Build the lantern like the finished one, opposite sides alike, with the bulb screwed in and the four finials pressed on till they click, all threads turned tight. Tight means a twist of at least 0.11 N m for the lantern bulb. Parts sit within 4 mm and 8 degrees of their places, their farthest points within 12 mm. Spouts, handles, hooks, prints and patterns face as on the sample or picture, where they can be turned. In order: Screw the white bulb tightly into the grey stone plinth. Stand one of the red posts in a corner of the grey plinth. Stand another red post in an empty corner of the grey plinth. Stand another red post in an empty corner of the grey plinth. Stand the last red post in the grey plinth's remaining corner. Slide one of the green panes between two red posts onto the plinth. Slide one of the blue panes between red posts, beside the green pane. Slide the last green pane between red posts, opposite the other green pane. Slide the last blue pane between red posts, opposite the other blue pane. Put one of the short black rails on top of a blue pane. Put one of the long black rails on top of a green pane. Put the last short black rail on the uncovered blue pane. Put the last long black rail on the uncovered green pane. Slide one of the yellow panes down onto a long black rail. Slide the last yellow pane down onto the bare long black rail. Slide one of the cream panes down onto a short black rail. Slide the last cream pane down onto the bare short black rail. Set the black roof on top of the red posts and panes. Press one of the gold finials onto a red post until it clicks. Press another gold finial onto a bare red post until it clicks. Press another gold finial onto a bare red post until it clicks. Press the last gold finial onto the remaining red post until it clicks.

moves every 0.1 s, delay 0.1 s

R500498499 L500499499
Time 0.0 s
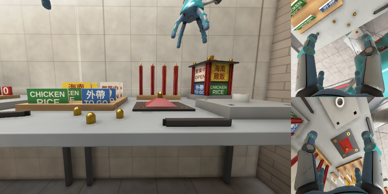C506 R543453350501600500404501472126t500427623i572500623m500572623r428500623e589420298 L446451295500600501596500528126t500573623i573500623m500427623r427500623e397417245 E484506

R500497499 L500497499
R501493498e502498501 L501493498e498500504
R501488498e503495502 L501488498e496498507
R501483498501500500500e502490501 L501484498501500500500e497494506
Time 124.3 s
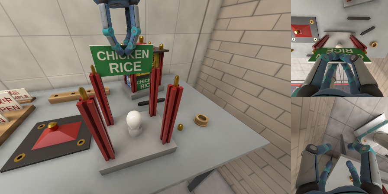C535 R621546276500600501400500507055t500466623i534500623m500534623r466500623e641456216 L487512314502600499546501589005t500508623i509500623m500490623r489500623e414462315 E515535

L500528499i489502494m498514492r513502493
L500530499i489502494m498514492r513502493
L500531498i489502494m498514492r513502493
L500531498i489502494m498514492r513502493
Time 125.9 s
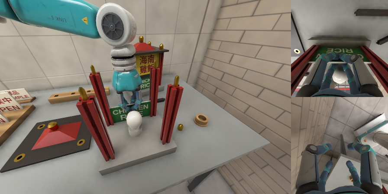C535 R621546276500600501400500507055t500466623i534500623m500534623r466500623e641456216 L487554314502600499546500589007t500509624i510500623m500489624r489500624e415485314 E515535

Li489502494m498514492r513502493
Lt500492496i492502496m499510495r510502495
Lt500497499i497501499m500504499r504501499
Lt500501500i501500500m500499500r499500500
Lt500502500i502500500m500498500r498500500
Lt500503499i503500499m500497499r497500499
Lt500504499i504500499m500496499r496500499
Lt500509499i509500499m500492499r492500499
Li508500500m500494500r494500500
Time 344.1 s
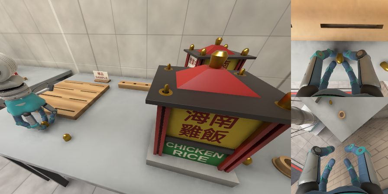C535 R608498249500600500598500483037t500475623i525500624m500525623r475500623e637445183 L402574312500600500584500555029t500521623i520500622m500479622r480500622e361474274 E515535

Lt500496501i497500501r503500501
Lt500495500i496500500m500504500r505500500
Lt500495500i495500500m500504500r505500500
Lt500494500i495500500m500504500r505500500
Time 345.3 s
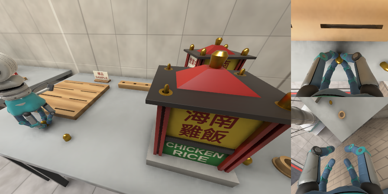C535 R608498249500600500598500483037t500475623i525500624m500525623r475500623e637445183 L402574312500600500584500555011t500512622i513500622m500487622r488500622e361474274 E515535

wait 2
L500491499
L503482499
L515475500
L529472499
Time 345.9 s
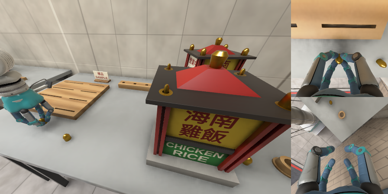C535 R608498249500600500598500483037t500475623i525500624m500525623r475500623e637445183 L403569312500600500584500555011t500512622i513500622m500487622r488500622e360472274 E515535

L539471499
L544471499
L546472499
L546473499
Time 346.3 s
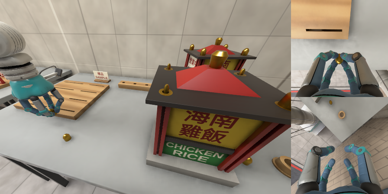C535 R608498249500600500598500483037t500475623i525500624m500525623r475500623e637445183 L423556312500600500584500555011t500512622i513500622m500487622r488500622e365473281 E515535

L546473499499501500500
L545473499
L546473499e529507531
L546473499e532505531
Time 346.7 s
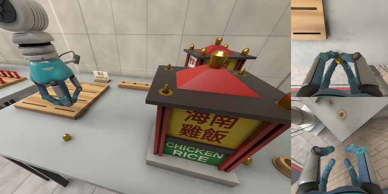C535 R608498249500600500598500483037t500475623i525500624m500525623r475500623e637445183 L441546312500600500584500554011t500512622i513500622m500487622r488500622e372477290 E515535

L546473499e538504531
L546473499501501500500
L546474499
L546473500500500500500
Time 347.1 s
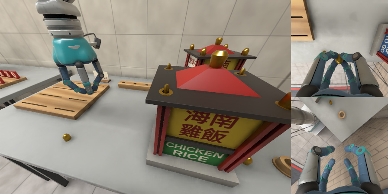C535 R608498249500600500598500483037t500475623i525500624m500525623r475500623e637445183 L464533311500600500584499554011t500512622i513500622m500487622r488500622e392478306 E515535

L546473500
L546473499
L546473499
L546473499501501500500
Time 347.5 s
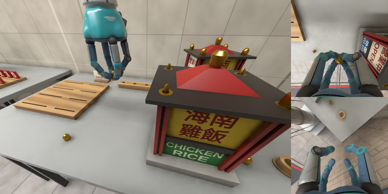C535 R608498249500600500598500483037t500475623i525500624m500525623r475500623e637445183 L484522311501600500584500554011t500512622i513500622m500487622r488500622e412475314 E515535

L547473499
L547474499
L544475499
L540477499
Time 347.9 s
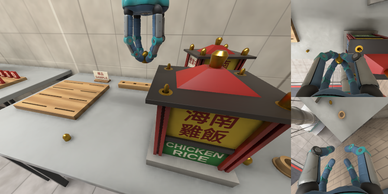C535 R608498249500600500598500483037t500475623i525500624m500525623r475500623e637445183 L504511311500600500585500553011t500512622i513500622m500487622r488500622e433469317 E515535

L531483499
L521490499
L510495500
hold
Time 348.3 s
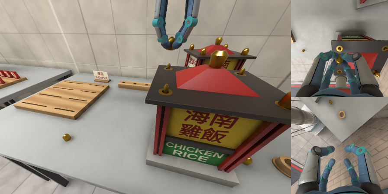C535 R608498249500600500598500483037t500475623i525500624m500525623r475500623e637445183 L514507311500600500585500553011t500512622i513500622m500487622r488500622e443466316 E515535

hold
L499499499
L499500499
L499505500
L499510500
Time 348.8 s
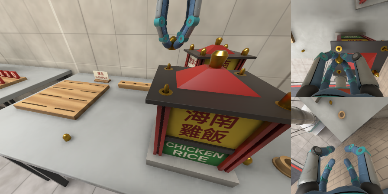C535 R608498249500600500598500483037t500475623i525500624m500525623r475500623e637445183 L514507311501600500585499553011t500512622i513500622m500487622r488500622e443466316 E515535

L499512500
L499512499
L499510499
L500507499
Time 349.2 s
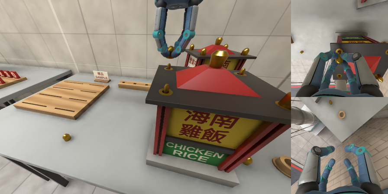C535 R608498249500600500598500483037t500475623i525500624m500525623r475500623e637445183 L514513311501600500585499553011t500512622i513500622m500487622r488500622e442469316 E515535

L500506499
L500505499
L500503500
hold
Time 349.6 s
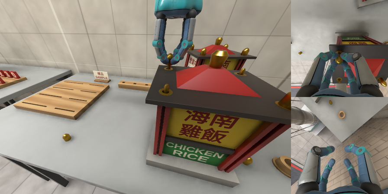C535 R608498249500600500598500483037t500475623i525500624m500525623r475500623e637445183 L514515311501600500585499553011t500512622i513500622m500487622r488500622e442471316 E515535

hold
L499498499
hold
L499501499
L500504499
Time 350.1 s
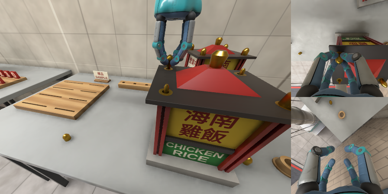C535 R608498249500600500598500483037t500475623i525500624m500525623r475500623e637445183 L514516311501600500585499553011t500512622i513500622m500487622r488500622e442471316 E515535

L500506499
L500506499
L500506499t500476483i466501473r534501471
L499509500
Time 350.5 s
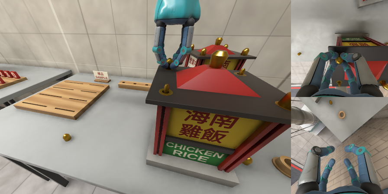C535 R608498249500600500598500483037t500475623i525500624m500525623r475500623e637445183 L514518312501600501585499553011t500512622i513500622m500487622r488500622e442472316 E515535

L499512500500500501500
L499514500
hold
hold
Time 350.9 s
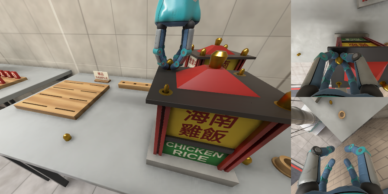C535 R608498249500600500598500483037t500475623i525500624m500525623r475500623e637445183 L515518312501600502585498553011t500511622i513500622m500488621r489500622e442472316 E515535

L498509500
L498505500
L498501500
L498498499t500481488i472500481m500526483r527500481
Lt500493496i489500495m500510495r510500495
Lt500501500i501500500m500500499r499500500
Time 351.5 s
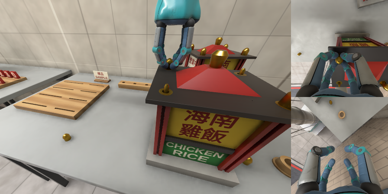C535 R608498249500600500598500483037t500475623i525500624m500525623r475500623e637445183 L514518311500600501585499553011t500512622i513500622m500487622r488500622e442472316 E515535

Lt500502500i502500500m500499500r499500500
Lt500503499i503500499m500498499r498500499
L500499500t500503499i503500499m500497499r497500499
Lt500512500i511500500m500488500r488500500
Lt500511501m500488501r487500501
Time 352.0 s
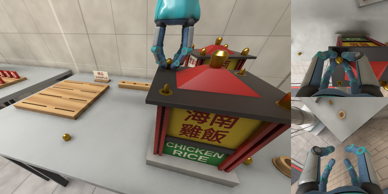C535 R608498249500600500598500483037t500475623i525500624m500525623r475500623e637445183 L514518312500600501585500553023t500518622i518500622m500482621r483500622e442472316 E515535

Lt500508501i508500501m500492502r491500501
hold
hold
hold
L500490499
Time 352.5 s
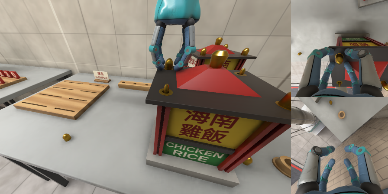C535 R608498249500600500598500483037t500475623i525500624m500525623r475500623e637445183 L514518312500600501585500553039t500526623i526500623m500474623r474500623e442472316 E515535

L497482500t500504500i504500500m500496500r496500500
L486478502
L472481504t500503500m500497500
L460496506
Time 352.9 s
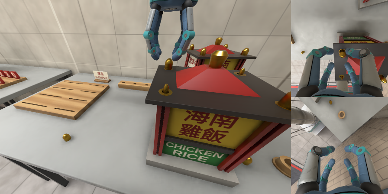C535 R608498249500600500598500483037t500475623i525500624m500525623r475500623e637445183 L508510313500600501585499553045t500530623i529500623m500471623r471500623e437468317 E515535

L454513507
L451521507
L451522507500499500500
L451522507
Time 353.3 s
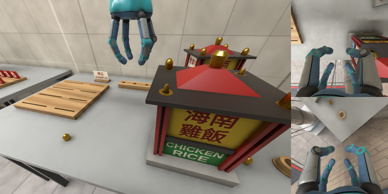C535 R608498249500600500598500483037t500475623i525500624m500525623r475500623e637445183 L488518316500600501584499554046t500530623i530500623m500471623r470500623e415472315 E515535

L452522507
L452523506
L453524503499499500500
L456527496
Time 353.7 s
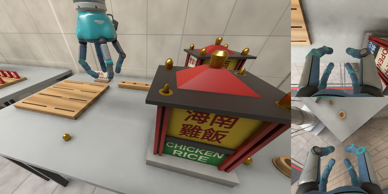C535 R608498249500600500598500483037t500475623i525500624m500525623r475500623e637445183 L467529318500600500584499555046t500530623i530500623m500471623r470500623e395476308 E515535

L459530489
L463533481
L467534476
L469535473
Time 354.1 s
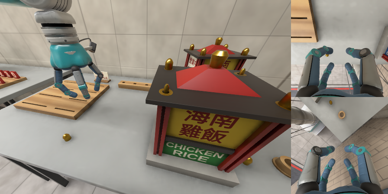C535 R608498249500600500598500483037t500475623i525500624m500525623r475500623e637445183 L450543311500600500584500555046t500530623i530500623m500471623r470500623e380480297 E515535

L470534473
L471533475
L473530477
L480523483
